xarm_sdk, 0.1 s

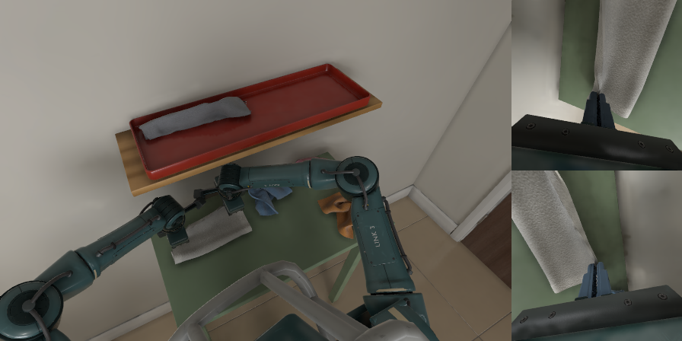R 587 -108 64, 33 0 -95, 94 1 33, 4. L 558 63 62, 31 0 -95, -95 0 -31, 3. Base. Camera 53 44 836, 60 -29 -75, -44 -90 -1
right.set_servo_cartesian([587.0, -108.4, 64.1, 160.9, 0.2, 90.7])
right.set_gripper_position(30)
left.set_servo_cartesian([558.2, 62.9, 62.0, -161.8, 0.2, -89.9])
left.set_gripper_position(22)
base.move(0.0, 0.0, 0.0)

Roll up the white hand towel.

right.set_servo_cartesian([590.5, -110.0, 44.4, 166.9, 0.5, 90.8])
left.set_servo_cartesian([562.2, 64.3, 43.3, -167.4, 0.4, -89.9])
left.set_gripper_position(26)
base.move(0.1, 0.0, 0.0)
